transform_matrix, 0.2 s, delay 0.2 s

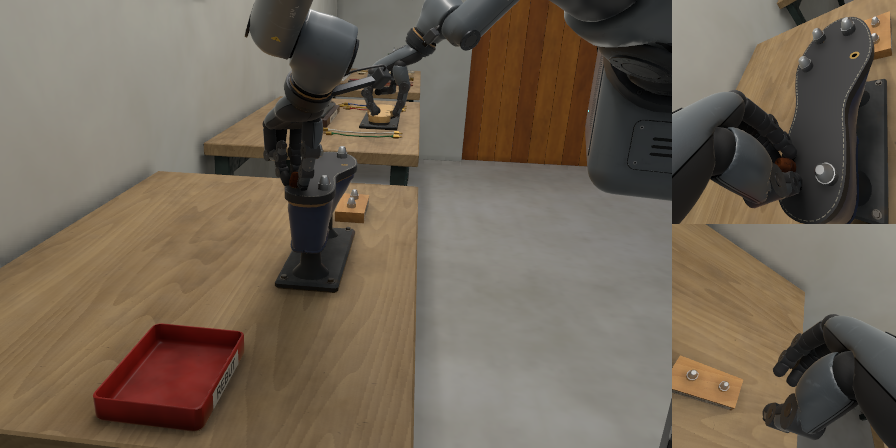R 512 -387 217, 0 0 -100, 100 0 0, 29, tips 17 24 124, 26 69 125, 6 69 125, -13 40 67. L 520 43 176, 0 0 -100, -79 62 0, 15, tips 17 -31 124, 25 -62 125, 6 -64 125, -13 -41 66. Base. Camera 164 837 416, 33 -88 -34, -93 -35 2
right matrix: 0.000 1.000 -0.001 0.512 1.000 0.000 0.001 -0.387 0.001 -0.001 -1.000 0.217; gripper: 0.029; thumb: 0.017 0.024 0.124; index: 0.026 0.069 0.125; middle: 0.006 0.069 0.125; ring: -0.013 0.040 0.067
left matrix: -0.616 -0.788 0.000 0.520 -0.788 0.616 -0.001 0.043 0.001 -0.001 -1.000 0.176; gripper: 0.015; thumb: 0.017 -0.031 0.124; index: 0.025 -0.062 0.125; middle: 0.006 -0.064 0.125; ring: -0.013 -0.041 0.066
base: 0.000 0.000 0.000

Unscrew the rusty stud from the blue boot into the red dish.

right matrix: 0.000 1.000 -0.001 0.513 1.000 0.000 0.001 -0.387 0.001 -0.001 -1.000 0.217
left matrix: -0.613 -0.790 -0.002 0.520 -0.790 0.613 0.000 0.044 0.002 0.002 -1.000 0.174; gripper: 0.000; thumb: 0.019 -0.048 0.119; index: 0.024 -0.051 0.123; middle: 0.006 -0.056 0.122; ring: -0.013 -0.041 0.063
